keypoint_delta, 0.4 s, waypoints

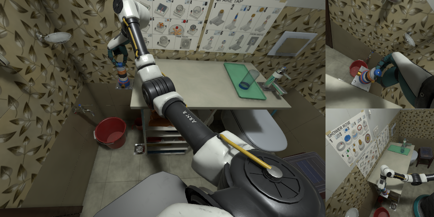R -185 343 545, 0 100 0, -100 0 -3, 17, tips 15 31 124, 23 62 125, 6 63 125, -10 40 59, -21 39 54. Base. Head -34 45. Camera 474, 6 78 62, 100 -8 0

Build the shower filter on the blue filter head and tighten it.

R500500501480501484521501514t502526490i498487496m500488494r500501497l500501498 B500500500
